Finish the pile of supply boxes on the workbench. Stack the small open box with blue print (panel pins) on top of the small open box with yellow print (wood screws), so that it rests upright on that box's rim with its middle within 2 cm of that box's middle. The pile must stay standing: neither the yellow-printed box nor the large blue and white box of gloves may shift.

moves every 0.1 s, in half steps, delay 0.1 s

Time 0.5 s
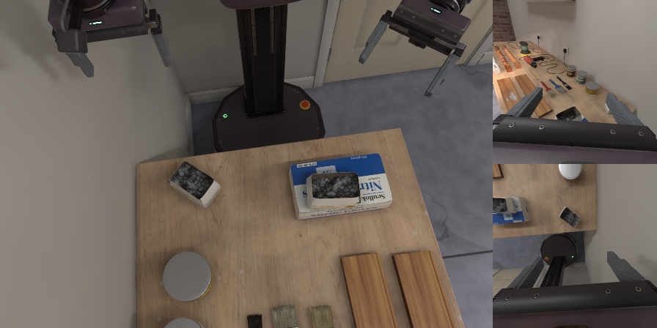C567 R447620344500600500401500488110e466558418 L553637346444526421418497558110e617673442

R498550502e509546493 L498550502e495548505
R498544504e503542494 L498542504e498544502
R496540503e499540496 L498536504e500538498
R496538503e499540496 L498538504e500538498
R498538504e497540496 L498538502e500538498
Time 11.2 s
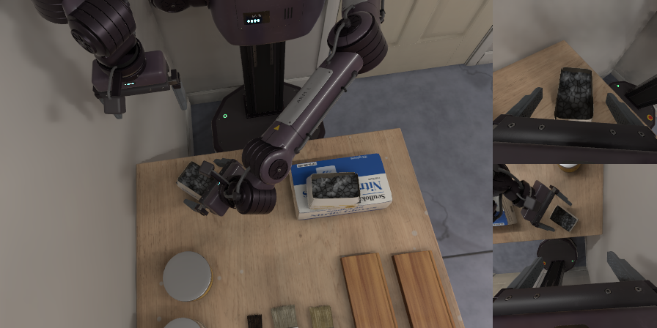C567 R446648344500600500401500488110e466588418 L459711331440569540556500583110e543646377

L491512511
hold
hold
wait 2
L503498504500498500460
L503498504500500500460
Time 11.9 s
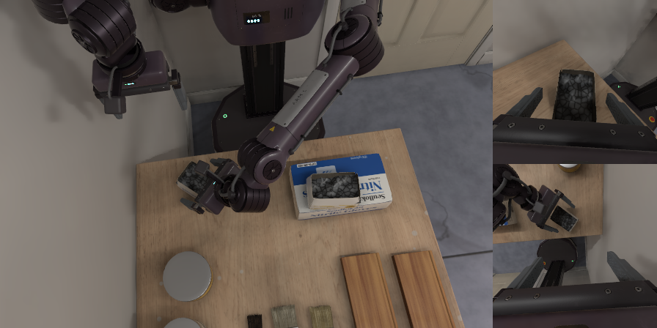C567 R447648344500600500401500488110e466588418 L457713332440569540555500583110e543647377

L501496504500500500460
L501498504500500500460
L502498502500500500460
L502498502500500500460
L502498502500500500460
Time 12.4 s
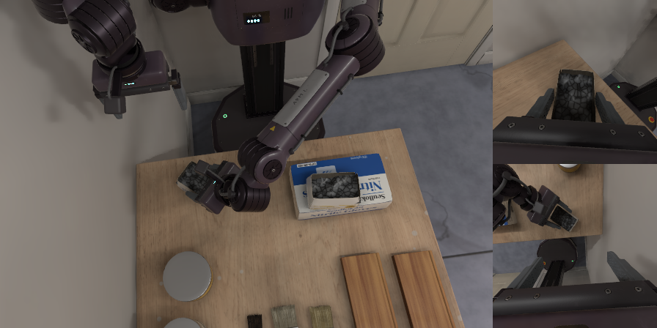C567 R447648344500600500401500488110e466588418 L457712332440569540555500583067e543647377

L501498504500500500490
L503496504500500500490
L503480504500500500490
L504458502
L508430501
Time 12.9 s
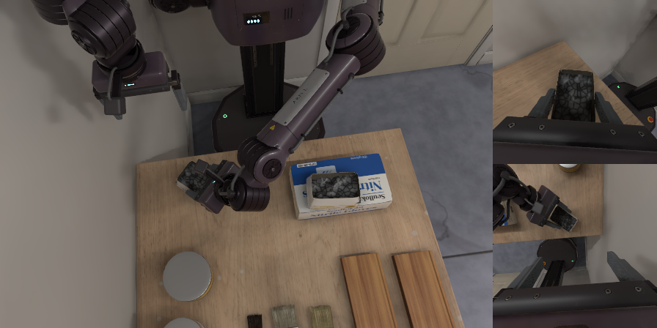C567 R446648344500600500401500488110e466588418 L457707332440570540555499583067e543645377

L516412502
L530410500500494502500
L545414496500488500500
L562424492500484500500
L572434491498482500500e565470508
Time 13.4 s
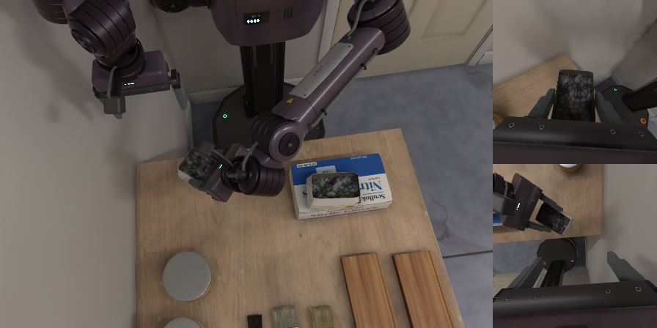C567 R447648344500600500401500488110e466588418 L466687331438570535548500588067e556632380

L580446490500480500500e571478511
L584456488500478498500
L588464489500476498500
L588468489500474500500
L592476487500474502500
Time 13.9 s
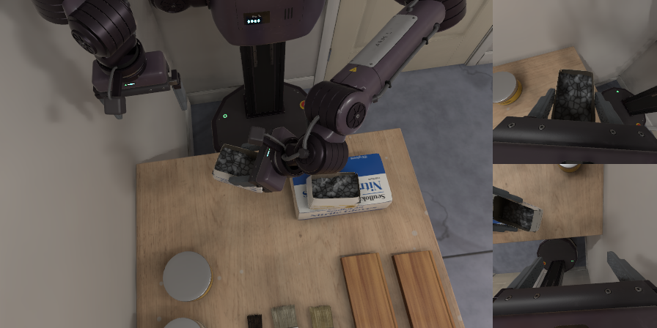C567 R447648344500600500401500488110e466588418 L489676327432571519527500596067e579626385

L592480487500476502500
L594484488500476502500
L592488487500476502500
L592494487502480502500
L590498487502484502500
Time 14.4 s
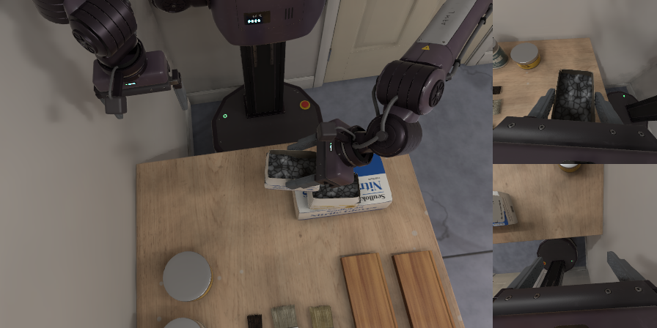C567 R447648344500600500401500488110e466588418 L515673323429570504505500600067e598628395

L586504489500488502500
L578510492500492502500
L557516495
L532518498500498500500
L512510501
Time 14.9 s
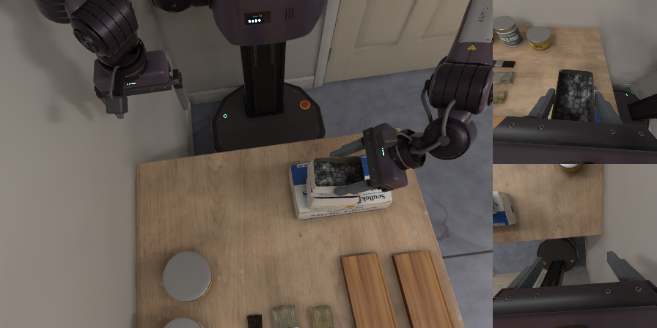C567 R447648344500600500401500488110e466588418 L534678320428569499498500600067e606630400

L502500502
hold
hold
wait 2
L498496504
L494496503
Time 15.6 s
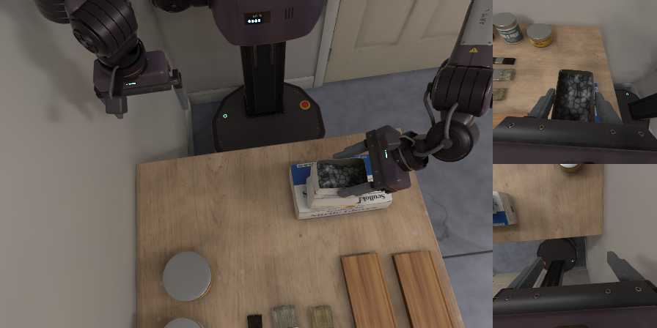C567 R447648344500600500401500488110e466588418 L534678320428569499498500600067e606630400

hold
L498494502
hold
hold
L500498504
L501500504
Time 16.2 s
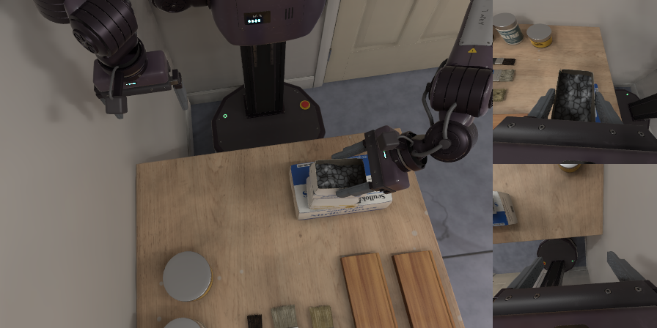C567 R447648344500600500401500488110e466588418 L534678320428569499498500600067e606630400

L501504504
L501506504
L500506504
L500506504
L500506504
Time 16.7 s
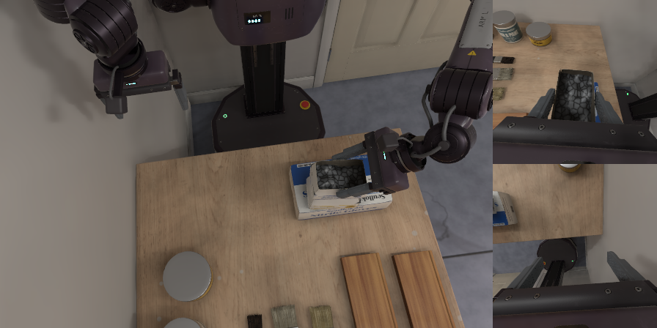C567 R447648344500600500401500488110e466588418 L534680321428569499498500600067e607631400

L500508502
L498508502
L498508504
L498508504
L500496502
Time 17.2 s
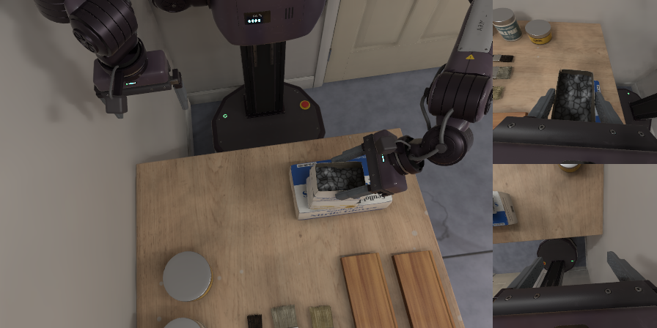C567 R447648344500600500401500488110e466588418 L534682320428569498498500600067e607632400

hold
hold
L498496504
hold
hold
L498498504500500500532
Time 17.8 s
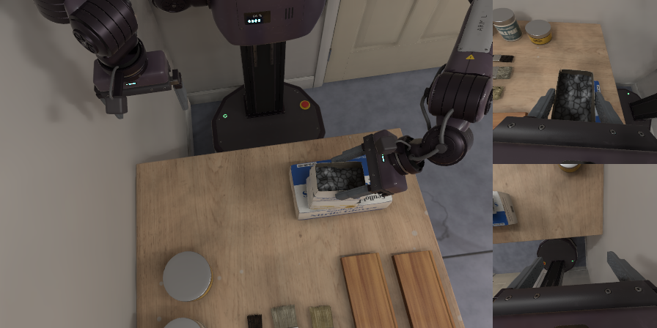C567 R447648344500600500401500488110e466588418 L534682320428569498498500600067e607632400

hold
hold
hold
hold
hold
hold
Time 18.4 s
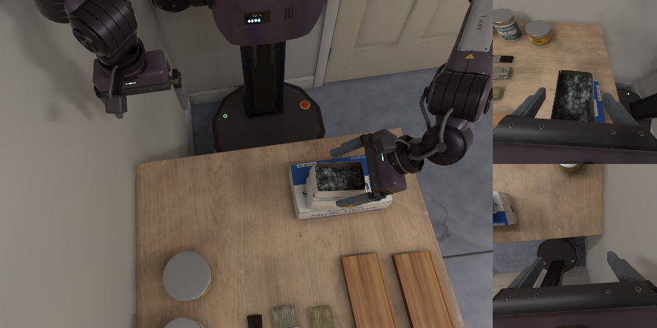C567 R447648344500600500401500488110e466588418 L534682321428569498498500600099e607632400

hold
L504494502
L518478504
L532456504
L542436503
L544424502
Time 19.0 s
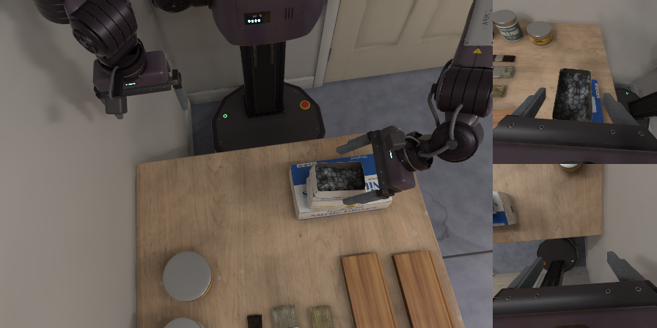C567 R447648344500600500401500488110e466588418 L539676321428569498498500600099e607627403

L540418501
L532422502
L524434503
L516454504
L506478503
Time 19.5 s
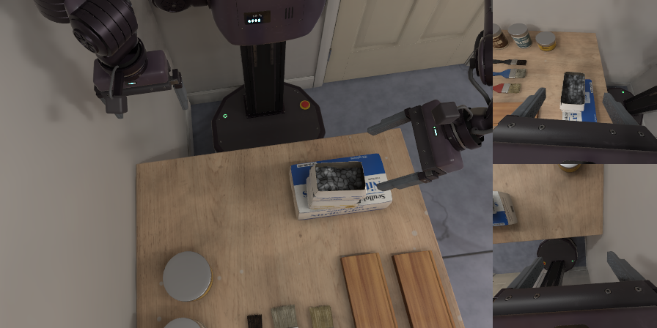C567 R447648344500600500401500488110e466588418 L549656321428569498498500600099e602617406

hold
hold
hold
hold
hold
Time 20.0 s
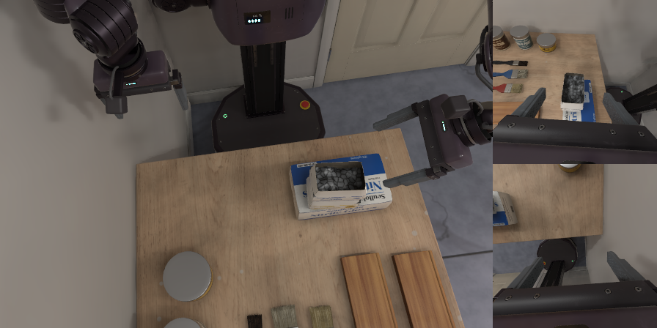C567 R447648344500600500401500488110e466588418 L549655321428569499498500600099e601616405

hold
hold
hold
hold
hold
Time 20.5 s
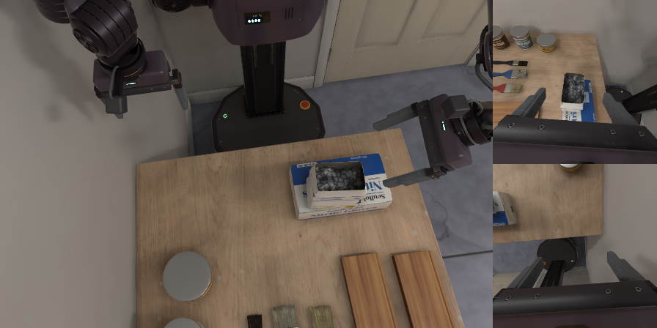C567 R447648344500600500401500488110e466588418 L549655321428569499498500600099e601616405

done
